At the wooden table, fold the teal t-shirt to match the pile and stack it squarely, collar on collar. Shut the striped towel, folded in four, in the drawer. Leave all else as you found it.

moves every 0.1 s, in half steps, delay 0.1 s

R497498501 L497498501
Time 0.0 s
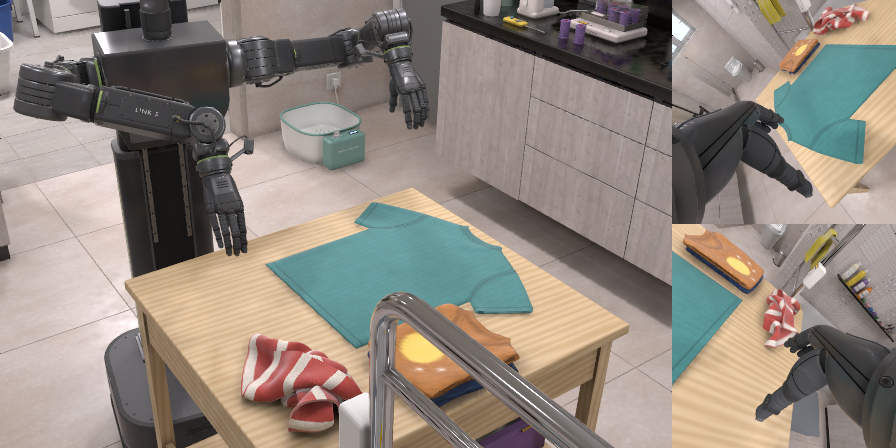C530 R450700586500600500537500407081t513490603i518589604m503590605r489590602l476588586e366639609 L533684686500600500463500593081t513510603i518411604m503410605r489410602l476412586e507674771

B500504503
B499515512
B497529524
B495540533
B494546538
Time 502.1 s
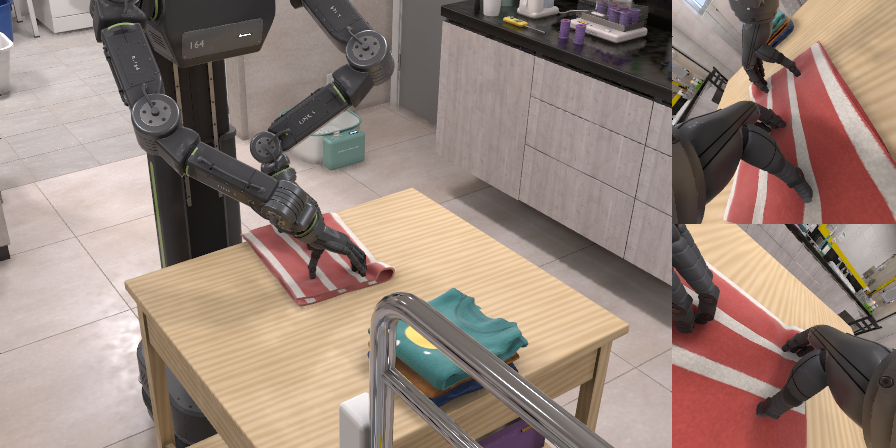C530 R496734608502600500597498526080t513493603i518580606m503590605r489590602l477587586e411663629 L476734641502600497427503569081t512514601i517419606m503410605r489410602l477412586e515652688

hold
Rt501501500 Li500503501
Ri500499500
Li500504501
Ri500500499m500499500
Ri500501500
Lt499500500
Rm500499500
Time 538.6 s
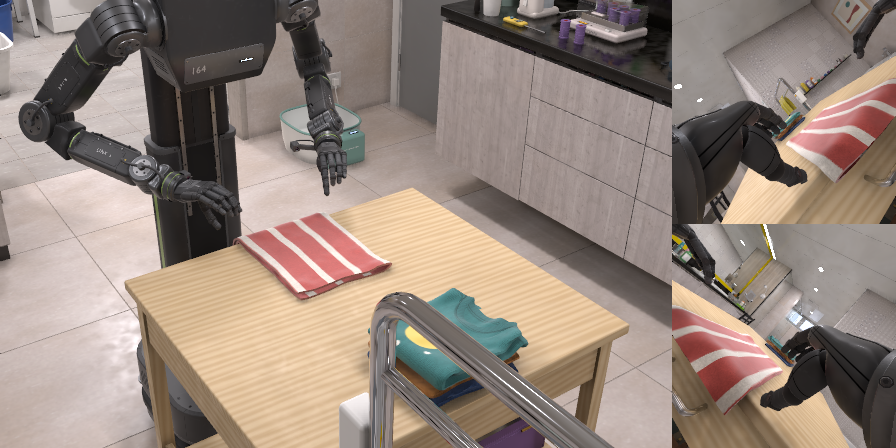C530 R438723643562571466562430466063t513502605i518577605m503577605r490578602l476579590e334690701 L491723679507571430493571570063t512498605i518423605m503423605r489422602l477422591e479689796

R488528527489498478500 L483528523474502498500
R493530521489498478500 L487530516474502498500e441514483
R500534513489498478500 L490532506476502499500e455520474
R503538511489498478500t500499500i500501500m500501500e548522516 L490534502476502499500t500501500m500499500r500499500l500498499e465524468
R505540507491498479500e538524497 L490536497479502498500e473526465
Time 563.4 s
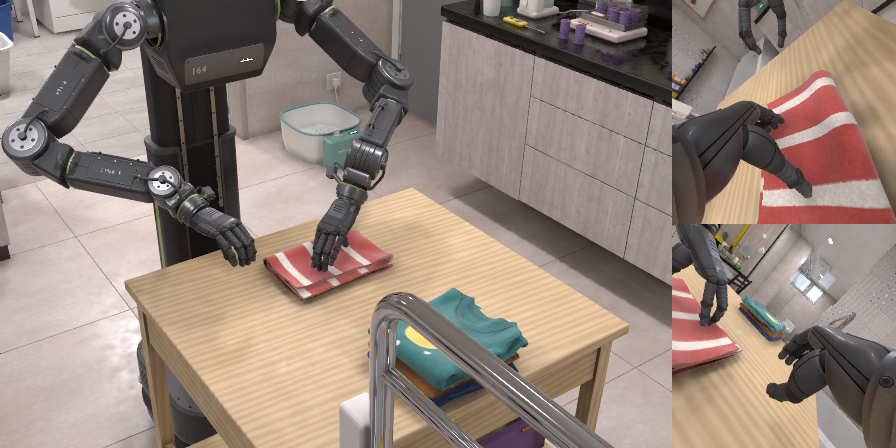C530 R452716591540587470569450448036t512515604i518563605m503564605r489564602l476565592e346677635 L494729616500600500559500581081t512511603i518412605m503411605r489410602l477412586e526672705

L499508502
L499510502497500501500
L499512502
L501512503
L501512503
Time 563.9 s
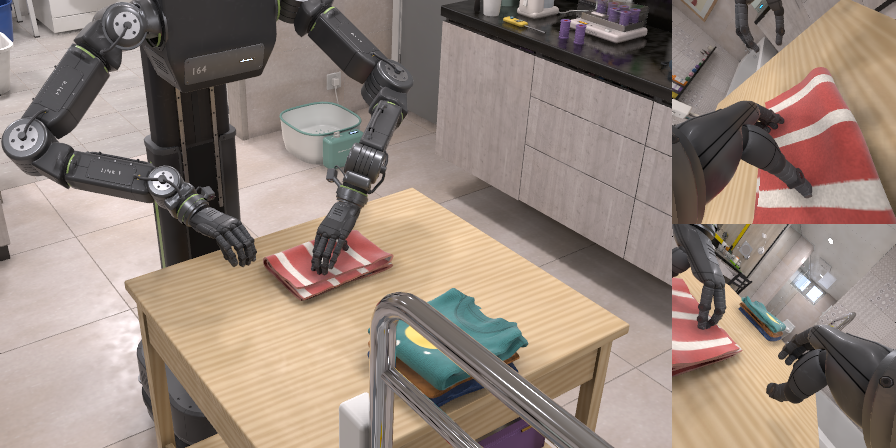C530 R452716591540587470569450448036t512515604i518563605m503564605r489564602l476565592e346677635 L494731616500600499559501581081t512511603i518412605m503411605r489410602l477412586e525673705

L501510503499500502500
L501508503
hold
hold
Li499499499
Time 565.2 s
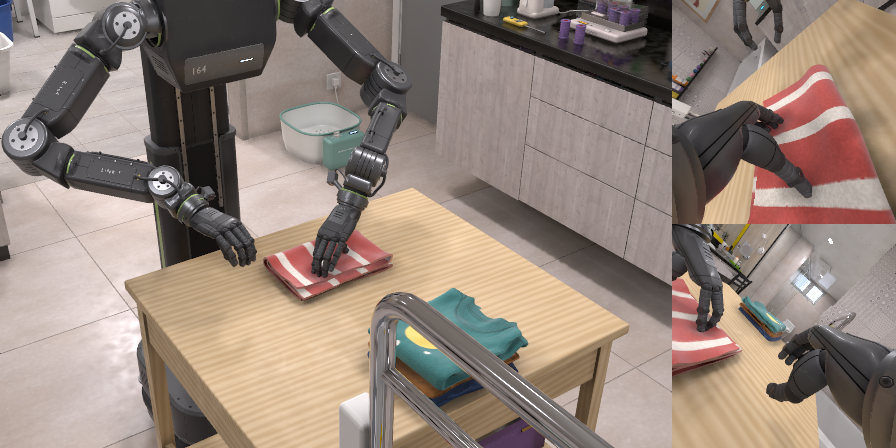C530 R452716591540587470569450448036t512515604i518563605m503564605r489564602l476565592e347677635 L494733616499600498559502581081t512510602i517410604m503410605r489410602l477412586e525674705

L491502518i501499500
L490502519
L486502522m500501500
L486502522t501501500
L485502524
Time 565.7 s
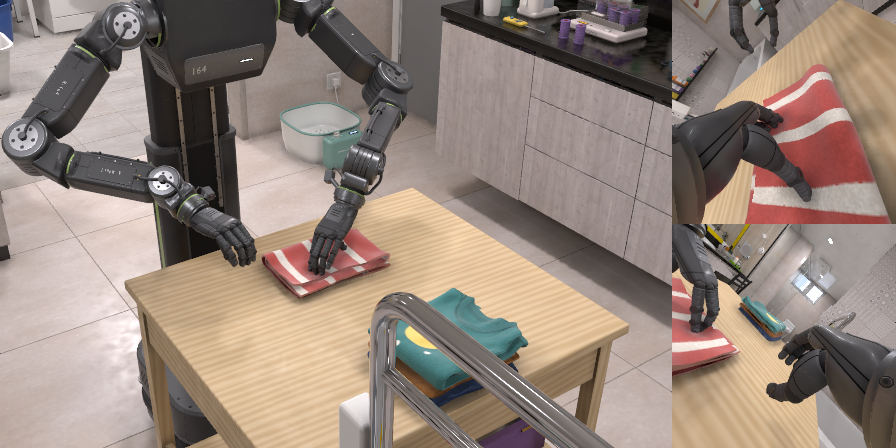C530 R452716591540587470569450448036t512515604i518563605m503564605r489564602l476565592e346677635 L492733618499600498559502581081t512513601i518410604m503409605r489410602l477412586e526675707

L487502525i501500500
L484502526t502501500m501502500
L484502526
L484502526e508498511
L487502525i500499500
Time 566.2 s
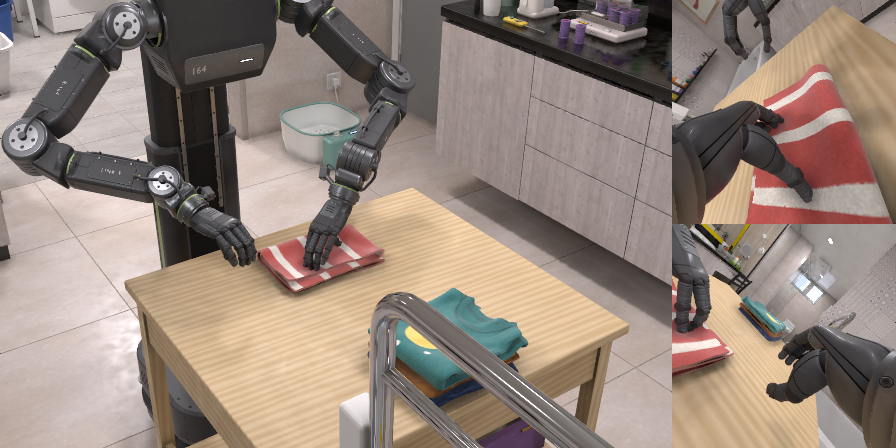C530 R452716591540587470569450448036t512515604i518563605m503564605r489564602l476565592e346677635 L490733622499600498559503581081t512514601i518411604m504410605r489410602l477412586e527676711

L488502523
L486502522m500502501
L487502520
L490502519
L492502516
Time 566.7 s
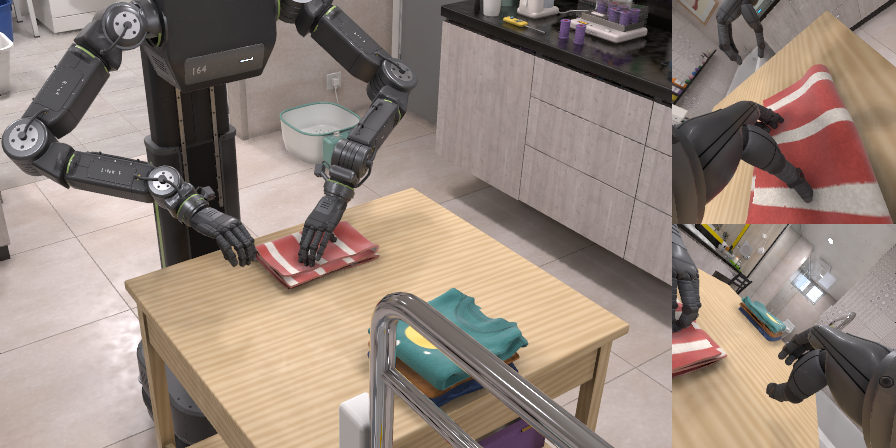C530 R452716591540587470569450448036t512515604i518563605m503564605r489564602l476565592e346677635 L487733626499600498559502581081t512514601i518410604m503410605r489410602l477412586e529676713

L493502514
Li500501500
hold
hold
hold
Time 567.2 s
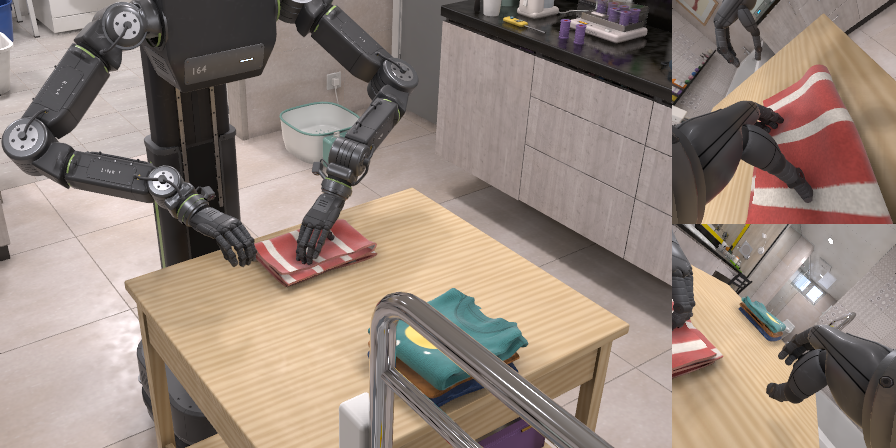C530 R452716591540587470569450448036t512515604i518563605m503564605r489564602l476565592e346677635 L486733628499600498559502581081t512514601i518411604m503410605r489410602l477412586e529676714

L496502507
L494502511m501502501
L493502512
L492502516
L491502518
L490502519i500501500
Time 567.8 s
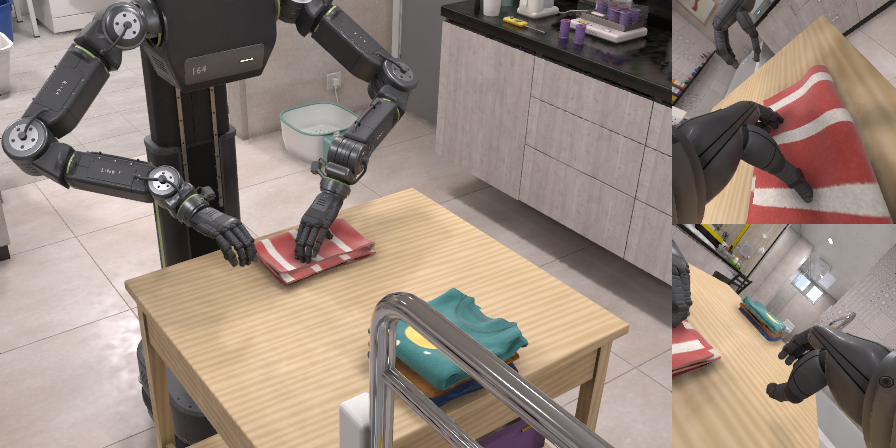C530 R452716591540587470569450448036t512515604i518563605m503564605r489564602l476565592e346677635 L485733629499600498559503581081t512514601i518411604m503411606r489410602l477412586e529676715

L487502520i500502501
L486502522i500503501
L485502524i500505501m501501500
L484502526i500505501
L484502526i500504501
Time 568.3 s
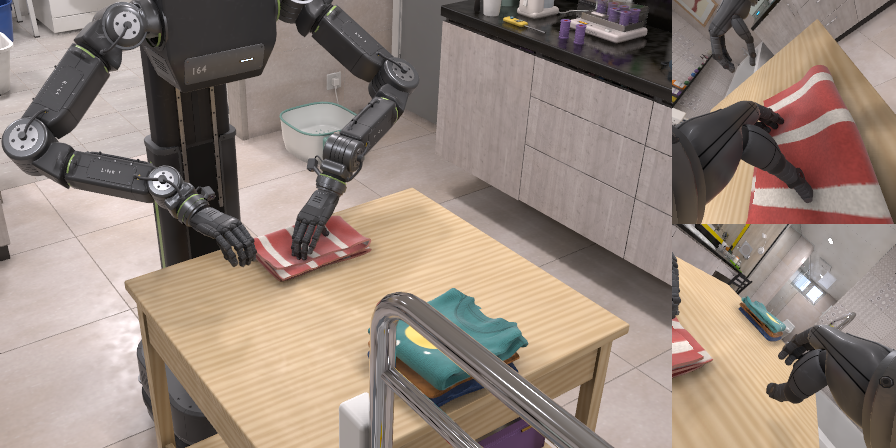C530 R452716591540587470569450448036t512515604i518563605m503564605r489564602l476565592e346677635 L483733632499600498559503581081t512514601i518413605m503411606r489410602l477412586e530677717

L483504527i500504501
L483502527i500505502
L482502529t501500500
L482502529i500505501m501500500
L482504529
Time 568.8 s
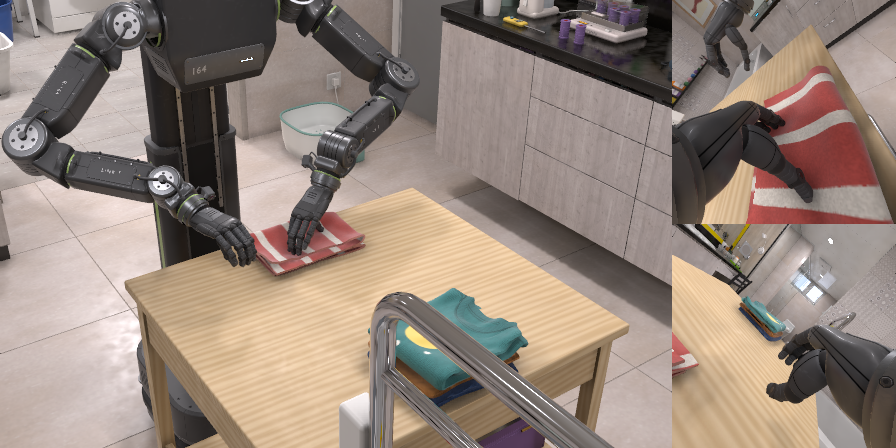C530 R452716591540587470569450448036t512515604i518563605m503564605r489564602l476565592e346677635 L480733637499600498559503581081t512514601i517417606m504411606r489410602l477412586e530678720

L482504529i500503500m500499499
L482502529
L483502527m500498500
L483502527
L484502526
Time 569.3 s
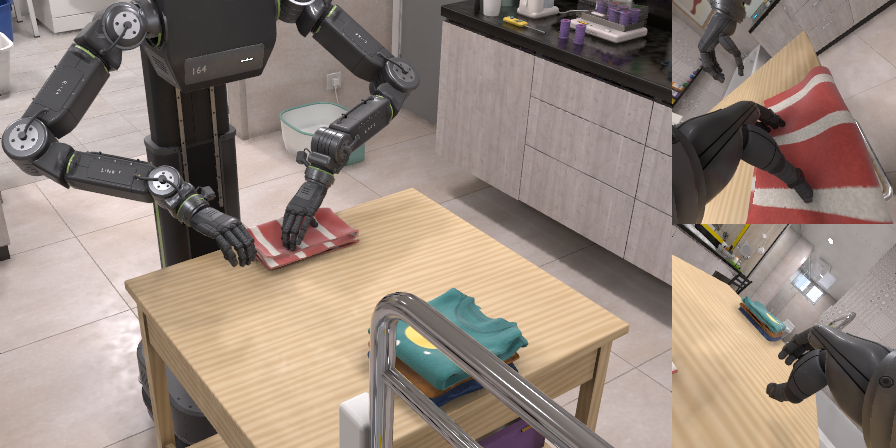C530 R452716591540587470569450448036t512515604i518563605m503564605r489564602l476565592e347677635 L477733642499600498559503581081t512514601i517418606m504411605r489410602l477412586e531679723

L485502524i501503501m500498500
L488502523i501504501
L488504523
L489504521
L490504519i500504501
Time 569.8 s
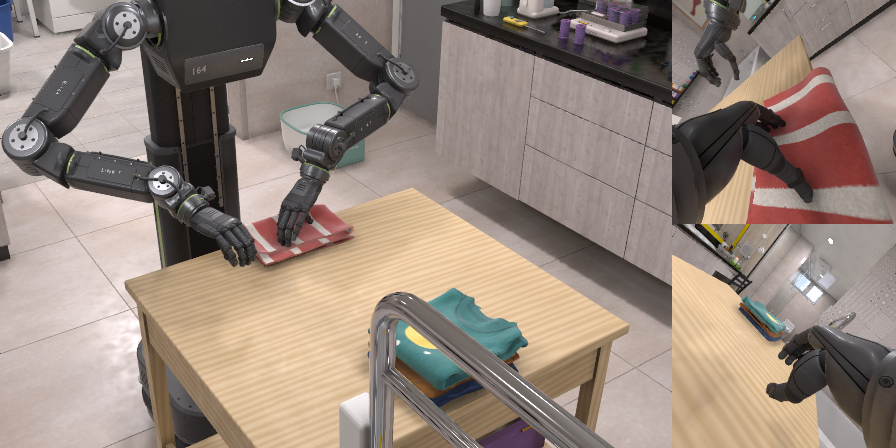C530 R452716591540587470569450448036t512515604i518563605m503564605r489564602l476565592e347677635 L474733646499600498559503581081t512514601i518418606m503411605r489410602l477412586e531680726

L490502515
L493502514
L494502511
hold
hold
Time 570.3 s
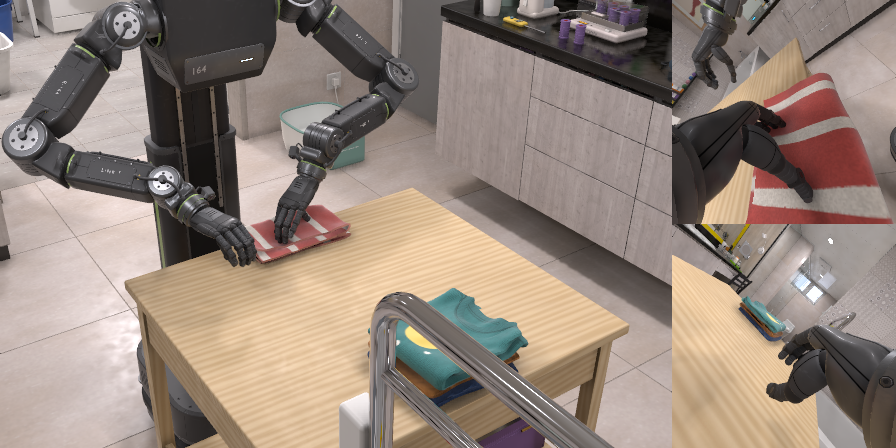C530 R452716591540587470569450448036t512515604i518563605m503564605r489564602l476565592e347677635 L473733648499600498559503581081t512514601i517419606m503411605r489410602l477412586e531681727

Li501503500m500498500
Li501502500
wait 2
L500492504i500503501
L500480504500498500500
L503468504499496502500
L504460505497494501500t500499501
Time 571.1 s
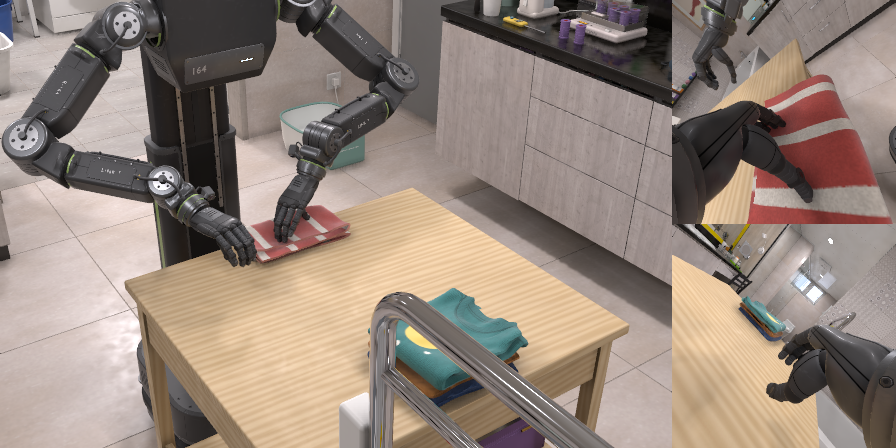C530 R452716591540587470569450448036t512515604i518563605m503564605r489564602l476565592e347677635 L473732648499600498559502581081t513514601i518419606m503410605r489410602l477412586e531680728

L508460506496492503500t500497502i500495499m500501500
L513462509494488503500t500496502i500492498m500502500r500501500
L523466517493482505500i500492498
L533470524491478504500t499497501i500496499m500502500r500502500l500501501
L539474529490474506500r500501500
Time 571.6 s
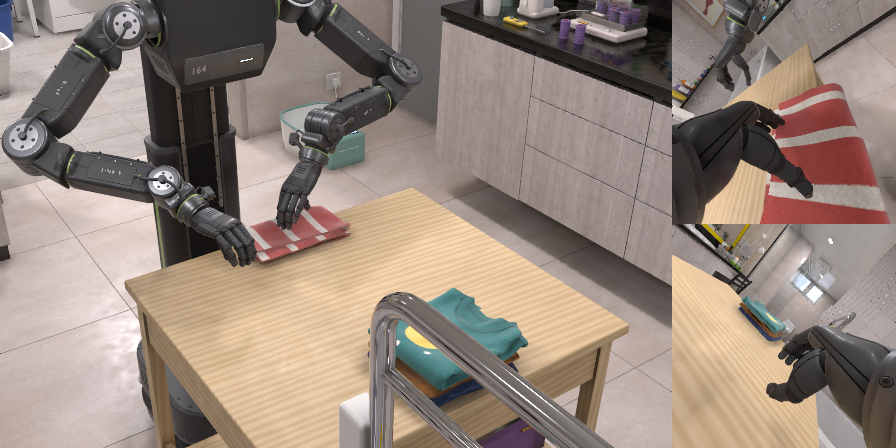C530 R452716591540587470569450448036t512515604i518563605m503564605r489564602l476565592e347677635 L475724650497600495553506584081t513511603i518414605m503410605r489411602l477412586e533679731

L544480532487472507500i500501500m500502500r500501500
L544484532486472506500
L544488532486472506500t500499501i500501500m500502500r500501500
L540490532486476506500m500501500e509484565
L536494530486478504500r500501500l500501500
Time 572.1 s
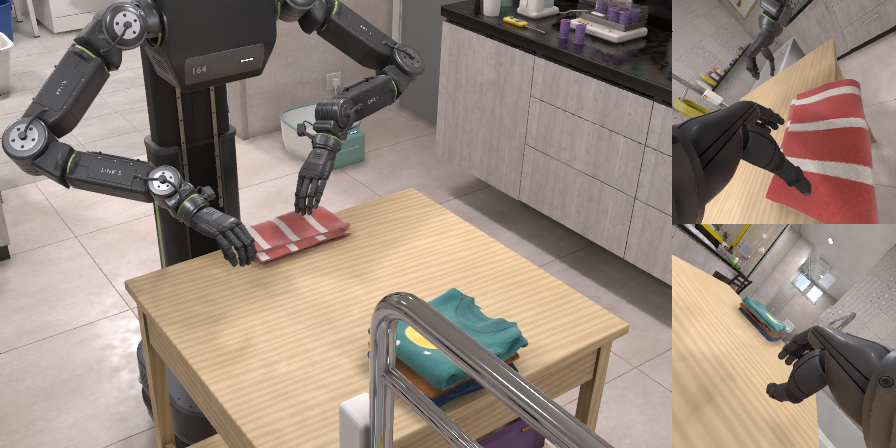C530 R452716591540587470569450448036t512515604i518563605m503564605r489564602l476565592e347677635 L482720654495599487538514591081t512509603i518414605m503413605r489412602l477414587e535677745

L533496528486480504500m500501500
L529496527489482503500i500501500r500501500l500501500
L525498522490484502500
L519498519493488501500t500499500
hold
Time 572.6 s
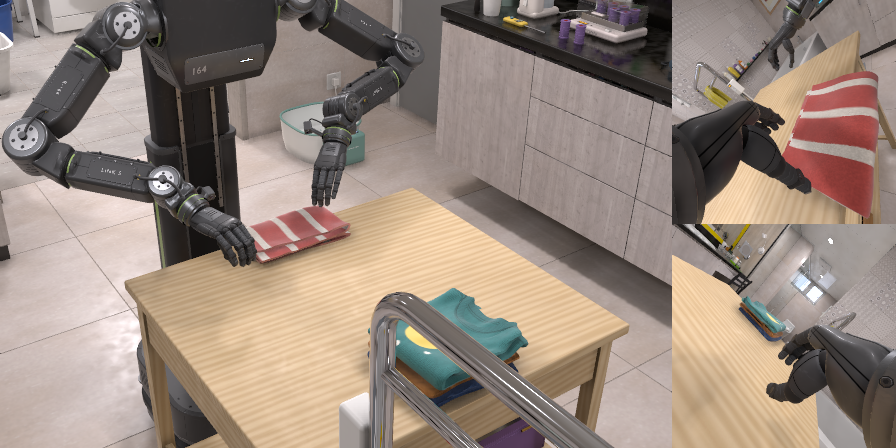C530 R452716591540587470569450448036t512515604i518563605m503564605r489564602l476565592e347678635 L490719660494597476523524594081t512508604i518415605m503414605r489414602l477415587e536674756

L505500507497496501500
hold
hold
hold
hold
hold
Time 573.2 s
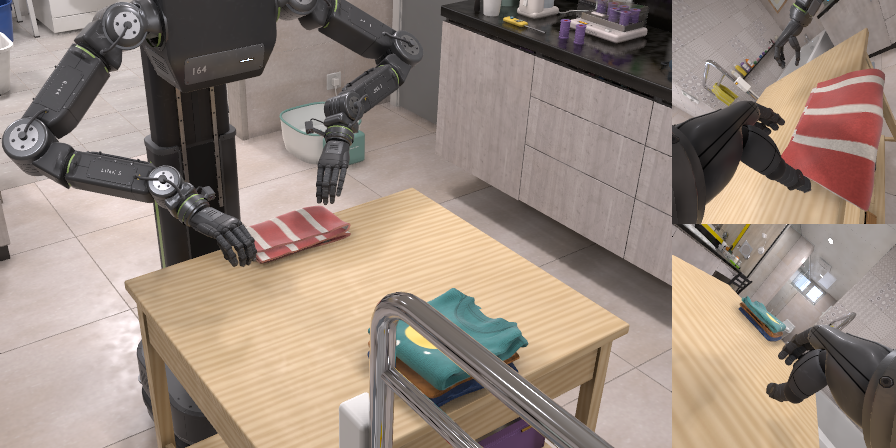C530 R452716591540587470569450448036t512515604i518563605m503564605r489564602l476565592e347678635 L491719661495596474519526595080t513507604i518415605m503414605r489414602l477415587e535674759

L501500498 B499500500
L504500497 B497500500
L505498496 B496500500
L505498494 B496500500
L506498489 B495500500
R500500500 L507500486 B494500500
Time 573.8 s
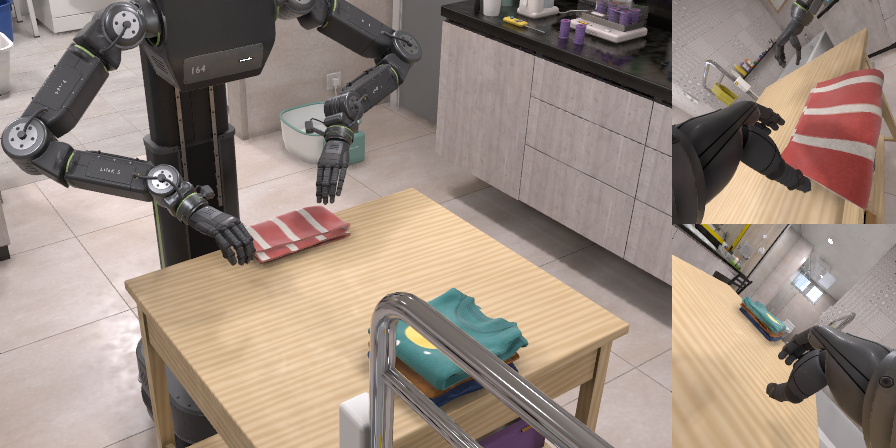C530 R451716592540587470569450448036t512515604i518563605m503564605r489564602l476565592e346678636 L491719662495596474519526595080t513507604i518415605m503414605r489414602l477415587e535674760

L507498486 B493500500
L510498485 B492500500
L511498483 B491500500
L512498481 B490500500
L513500480 B489500500
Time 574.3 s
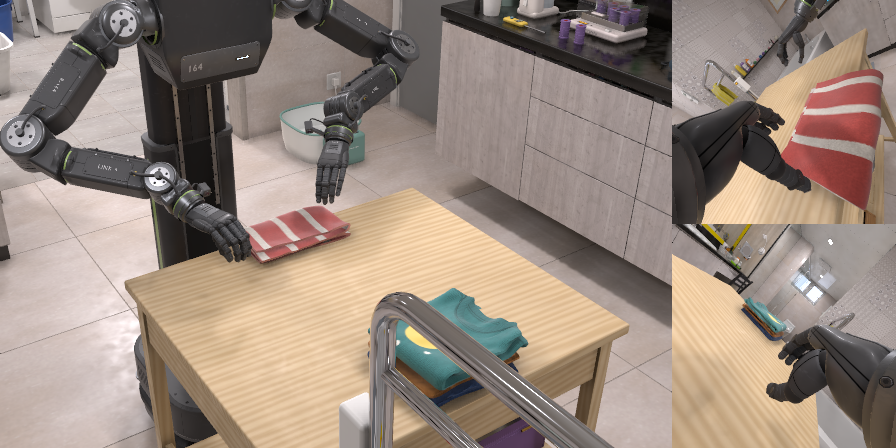C530 R450716595540587470569450448036t512515604i518563605m503564605r489564602l476565592e344678639 L491719661495596474519526595080t513507604i518415605m503414605r489414602l477415587e533674761

L517500477 B489501500
L516498474 B488501500
L518500474 B487500500
L519498472 B487500500
L518498471 B487500500
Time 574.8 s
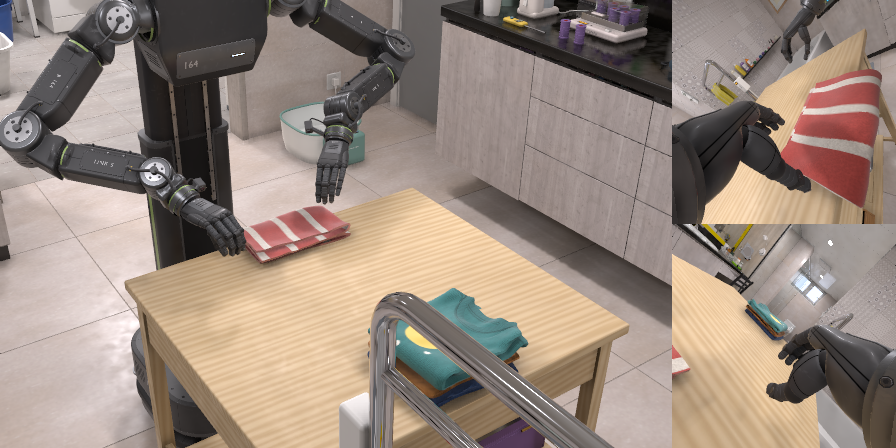C530 R446716601540587470569450448036t512515604i518563605m503564605r489564602l476565592e340678645 L491719662495596474519526595080t513507604i518415605m503414605r489414602l477415587e530674762

L519498467 B486500500
L521498468 B485500500
L522498466 B484500500
L522498466 B484500500
L523498465 B484500500
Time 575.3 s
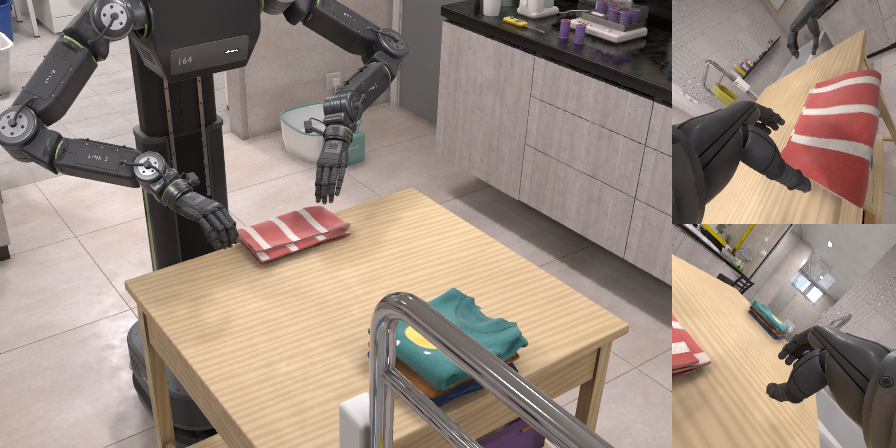C530 R442716607540587470569450448036t512515604i518563605m503564605r489564602l476565592e336678652 L491719662495597474519526595080t512507604i518415605m503414605r489414602l477415587e527674764

L523500465 B484500500
L524498463 B483501500
L524498463 B483501500
L524498463 B483500500
L524498463 B483500500
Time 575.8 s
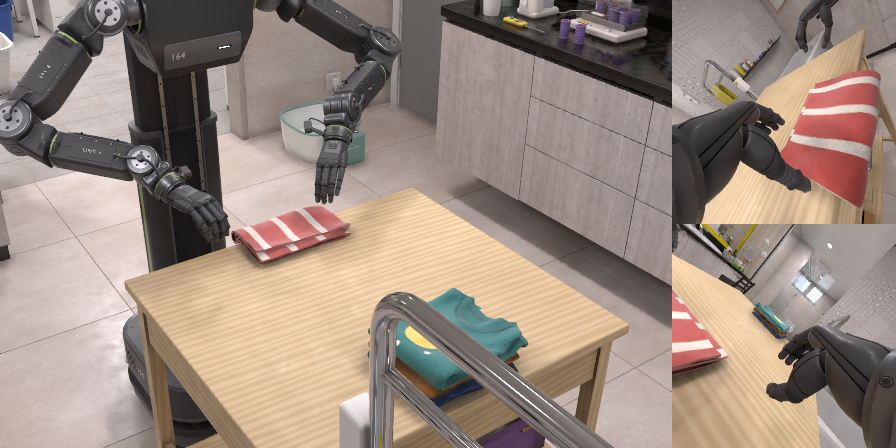C530 R437716615540587470569450448036t512515604i518563605m503564605r489564602l476565592e331678659 L491719662495597474519526595080t512507604i518415605m503414605r489414602l477415587e522673766

L523498460 B483500500
L525498461 B483500500
L524498463 B483500500
L524498463 B483500500
L525498466 B484500500
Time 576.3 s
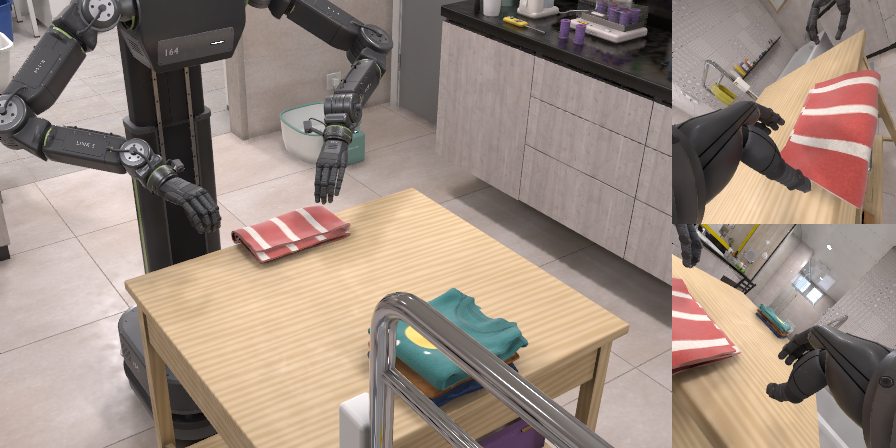C530 R431716623540587470569450448036t512515604i518563605m503564605r489564602l476565592e326678667 L490719662495596474519526595080t512507604i518415605m503414605r489414602l477415587e517672767

L524498463e501486464 B484501500
L526498464 B484501500
L523498465 B484500500
L522498466 B485500500
L521498468 B486500500
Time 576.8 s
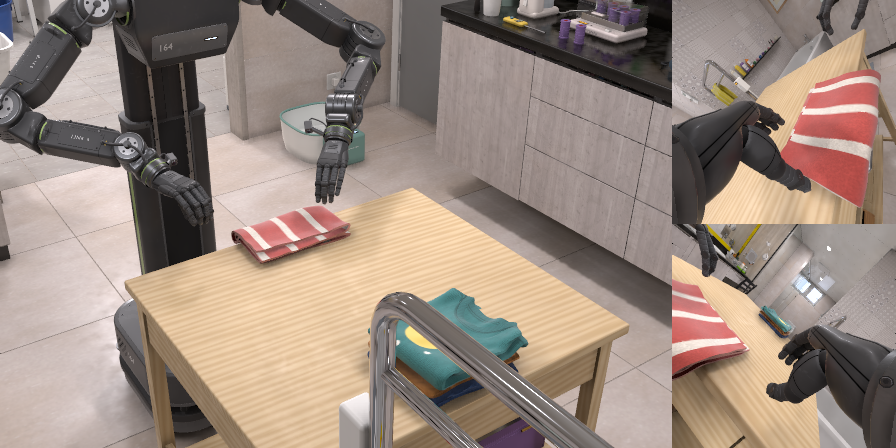C530 R427716631540587470569450448036t512515604i518563605m503564605r489564602l476565592e321678675 L491719662494596474519526595080t512507604i518415605m503414605r489414602l477415587e512670767

L521498468 B486500500
L520498470 B486500501
L519498472 B487500500
L518498474 B488500500
L517498473 B488500500
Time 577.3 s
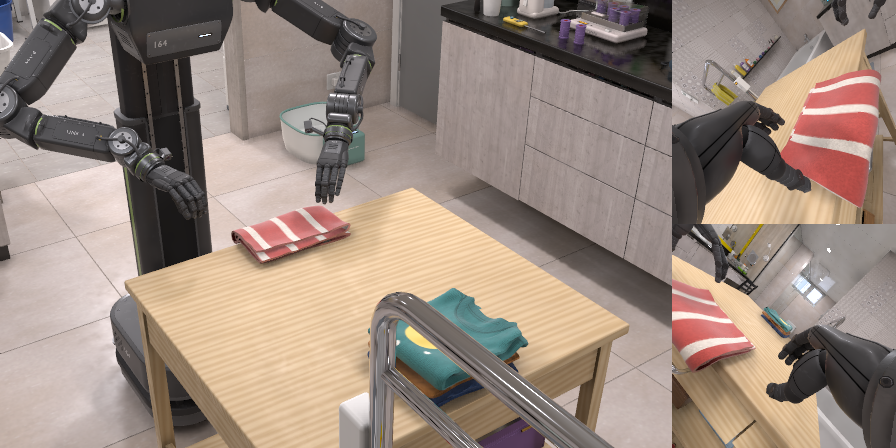C530 R423716637540587470569450448036t512515604i518563605m503564605r489564602l476565592e317678681 L491719662495596474519526595080t512507604i518415605m503414605r489414602l477415587e507669768

L516498474 B489500500
L514498478 B490500500
L513498480 B491501500
L514498482 B491501500
L513498484 B492500500
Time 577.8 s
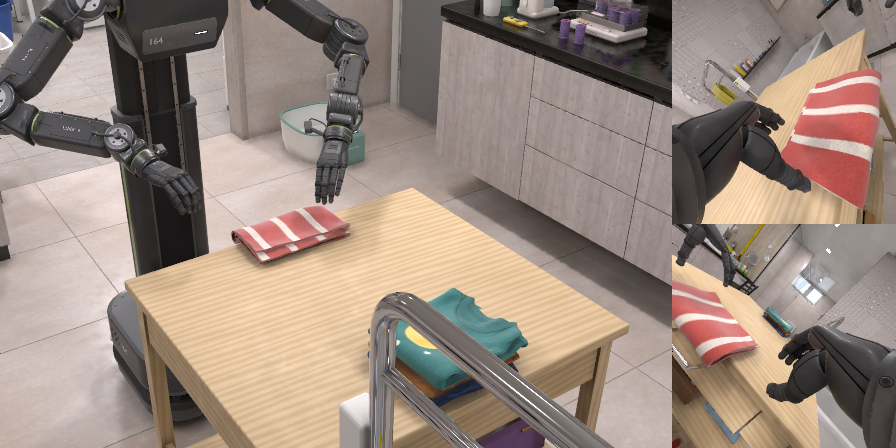C530 R419716642540587470569450448036t512515604i518563605m503564605r489564602l476565592e314678686 L491719662495596474519526595080t512507604i518415605m503414605r489414602l477415587e502668768

L509498487 B494500500
L507498488 B495500500
L508500489 B495500500
L506498492 B496500500
L505498496 B497500500
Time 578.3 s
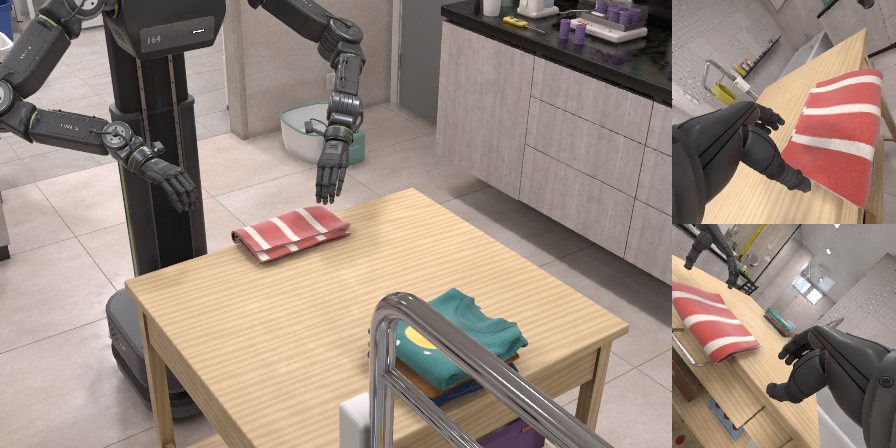C530 R418716645540587471569450448036t512515604i518563605m503564605r489564602l476565592e312678689 L491719662495596474519526595080t512507604i518415605m503414605r489414602l477415587e499668767

L504498497
B499500500
hold
hold
hold
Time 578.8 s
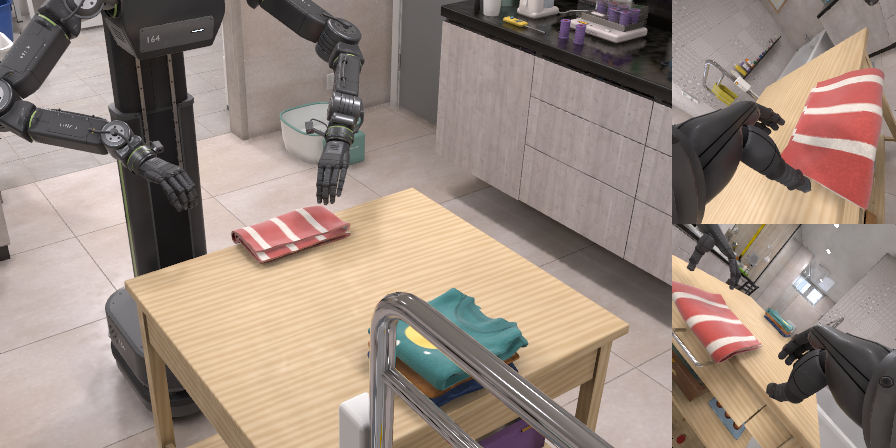C530 R417716646540587470569450448036t512515604i518563605m503564605r489564602l476565592e311678690 L491719661495596474519526595080t512507604i518415605m503414605r489414602l477415587e498668767

R499500502
R499506502e503508499 Le501504498
R499514502e503516499 L499496502e503508499
R499522502e503524499 Le506514501
R499528502e501530498 Le508518502
R501536503e501538498 Le510522503
R501542503e501544498 Le511526501
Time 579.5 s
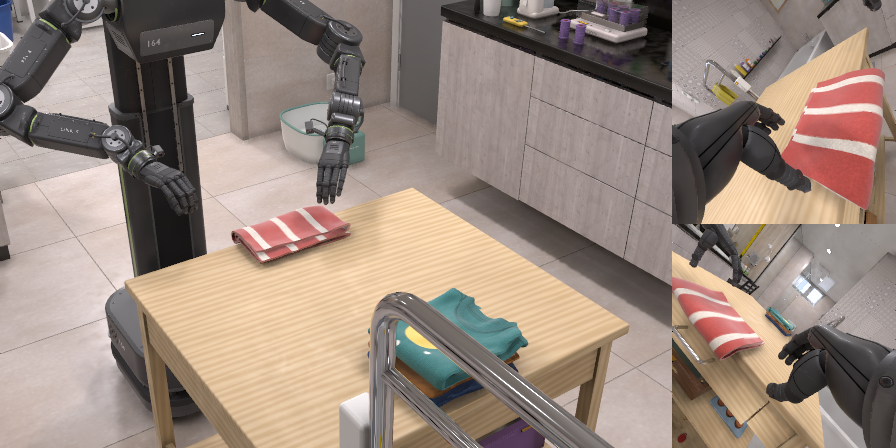C530 R417719646540587471569450448036t512515604i518563605m503564605r489564602l476565592e311681690 L491719661495596474519526595080t512507604i518415605m503414605r489414602l477415587e499670768

R499548502e503550499 Le512528502
R499552502e503554499 Le512530502
R499554502e503556499 Le512532502
R499554502e503556499 Le511534501
R499552502e503556499 Le509532500
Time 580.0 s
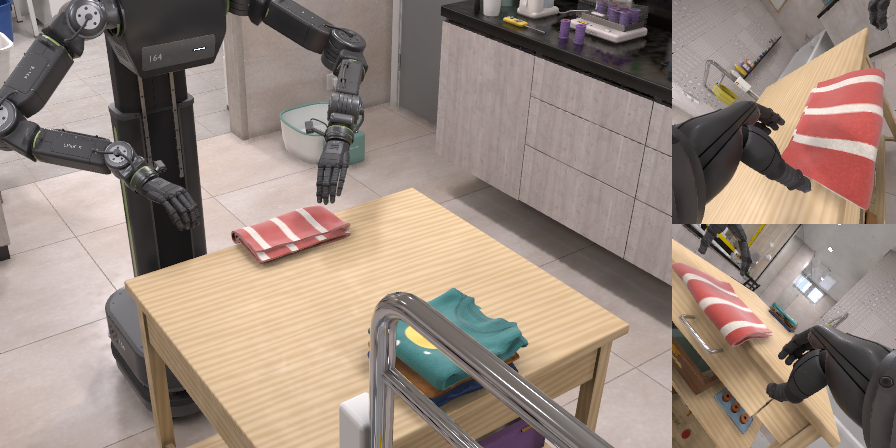C530 R417729646540587470569450448036t512515604i518563605m503564605r489564602l476565592e311690690 L492719661495596474519526595080t512507604i518415605m503414605r489414602l477415587e501675768

R499550502e501554498 Le509532500
R499548502e501550498 Le507530499
R499542502e501544498 Le507526499
R501536503e503538499 L498500504e505522498
R501528503e503530499 Le504518497
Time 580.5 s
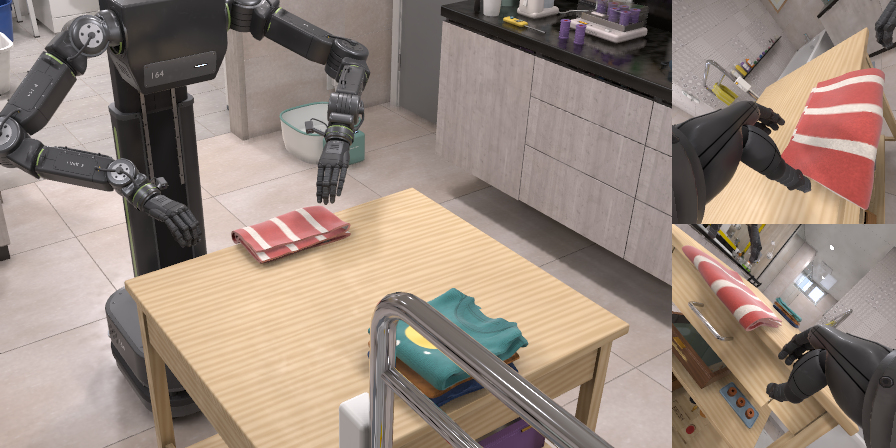C530 R417739645540587470569450448036t512515604i518563605m503564605r489564602l476565592e311701690 L491719661495596474519526595080t512507604i518415605m503414605r489414602l477415587e503681769

R501520503e503522499
R499512502 L499500502
hold
hold
hold
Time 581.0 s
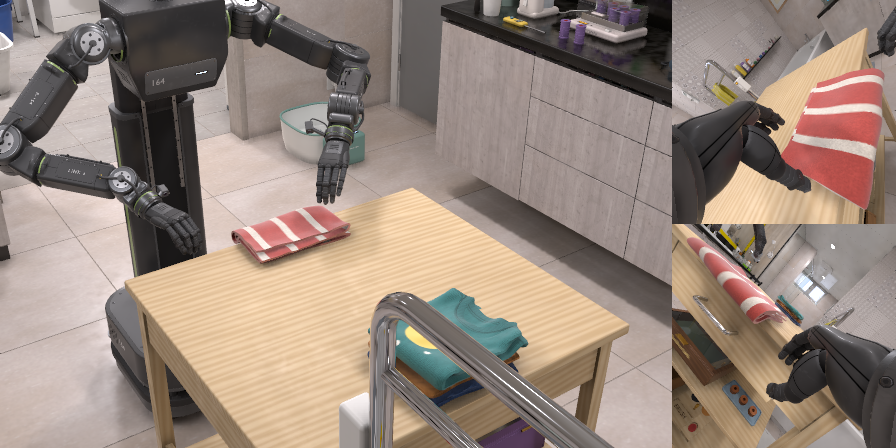C530 R417743646540587470569450448036t512515604i518563605m503564605r489564602l476565592e311705690 L491719661495596474519526595080t512507604i518415605m503414605r489414602l477415587e504683769

hold
R501502507497500496500
R503504511496500495500t500501500
R508508515493502492500t501500500
R510510519490502488500
R514512521490502485500
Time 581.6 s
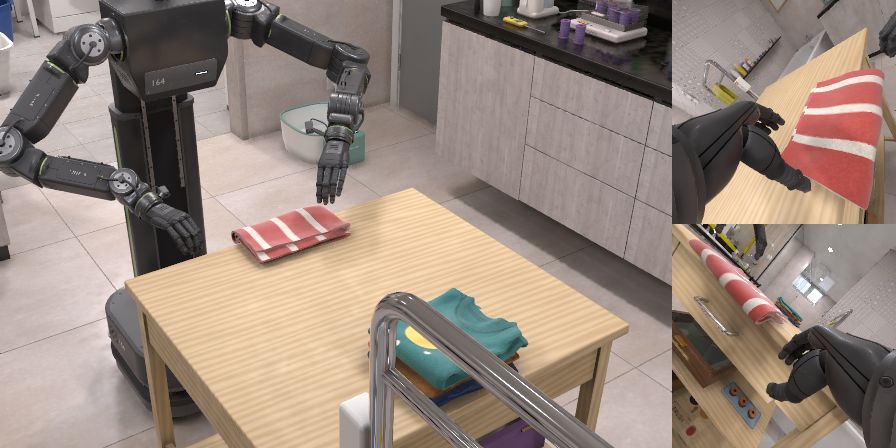C530 R418744647542585469568448449036t512515604i518563605m503564605r489564602l476565592e311707692 L491719661495596474519526595080t512507604i518415605m503414605r489414602l477415587e504684769

R517514524488502485500i500501500r500499500
R520516526486504484500i500500501
R521516529486504484500e527566569
R516514522489504487500i500499500e518538539
R509508514e505502498
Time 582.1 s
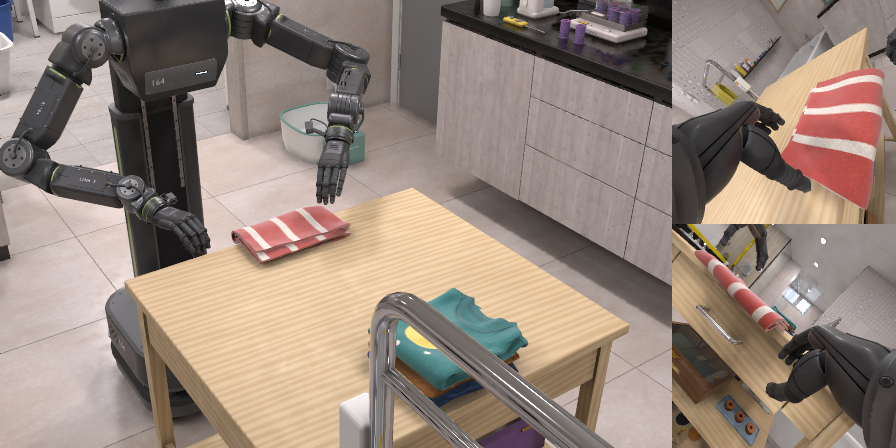C530 R422746651550578462561437452036t513515604i518564606m503564605r490563602l476565592e315718703 L491719661495596474519526595080t512507604i518415605m503414605r489414602l477415587e504684769

Re497474462
Re493456444
Re493448435
Re498442431
Re502440431
